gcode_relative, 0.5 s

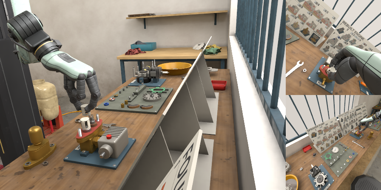R 567 -342 134, 4 0 -100, 100 -1 4, 16, tips 20 37 148, 31 71 150, 8 73 150, -13 52 68. Base. Camera 936 -872 363, -32 89 -32, 95 31 -7

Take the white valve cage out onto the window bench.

G91 G1 X-75.1 Y10.2 Z-58.3 A0.0 B0.0 C0.0 S0.5
M100 (thumb) 0.1 3.7 -1.1
